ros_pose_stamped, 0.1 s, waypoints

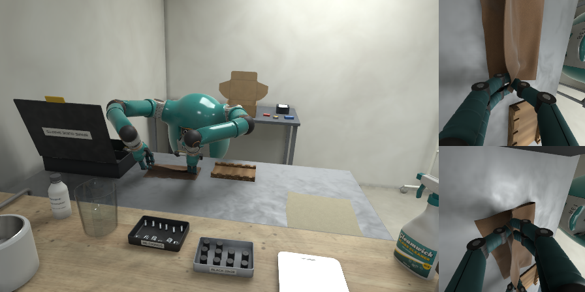R 513 -116 42, -52 14 -84, -85 0 52, 0, tips 0 -7 147, 12 5 148, -12 5 147. L 509 99 42, -52 -11 -85, -85 0 52, 0, tips 0 6 147, 12 -4 148, -12 -4 148. Base. Camera 1670 389 621, -92 -14 -36, -16 99 3
right_pose: {position: {x: 0.5128, y: -0.1163, z: 0.0418}, orientation: {x: 0.665, y: -0.692, z: -0.240, w: 0.144}}
right_gripper: {position: 0.0000}
right_thumb: {thumb_x: 0.0000, thumb_y: -0.0072, thumb_z: 0.1465}
right_index: {index_x: 0.0115, index_y: 0.0046, index_z: 0.1484}
right_middle: {middle_x: -0.0115, middle_y: 0.0053, middle_z: 0.1472}
left_pose: {position: {x: 0.5091, y: 0.0994, z: 0.0419}, orientation: {x: 0.689, y: -0.670, z: -0.155, w: 0.227}}
left_gripper: {position: 0.0000}
left_thumb: {thumb_x: 0.0000, thumb_y: 0.0064, thumb_z: 0.1466}
left_index: {index_x: 0.0115, index_y: -0.0036, index_z: 0.1483}
left_middle: {middle_x: -0.0115, middle_y: -0.0040, middle_z: 0.1479}
base: {forward: 0.0000, left: 0.0000, turn_left: 0.000}

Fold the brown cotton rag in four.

right_pose: {position: {x: 0.5181, y: -0.1159, z: 0.0337}, orientation: {x: 0.662, y: -0.691, z: -0.249, w: 0.151}}
right_thumb: {thumb_x: 0.0000, thumb_y: 0.0030, thumb_z: 0.1422}
right_index: {index_x: 0.0115, index_y: -0.0042, index_z: 0.1445}
right_middle: {middle_x: -0.0115, middle_y: -0.0014, middle_z: 0.1443}
left_pose: {position: {x: 0.5139, y: 0.1001, z: 0.0340}, orientation: {x: 0.688, y: -0.668, z: -0.162, w: 0.234}}
left_thumb: {thumb_x: 0.0000, thumb_y: -0.0036, thumb_z: 0.1423}
left_index: {index_x: 0.0115, index_y: 0.0055, index_z: 0.1444}
left_middle: {middle_x: -0.0115, middle_y: 0.0044, middle_z: 0.1442}
base: {forward: 0.0000, left: 0.0006, turn_left: 0.000}
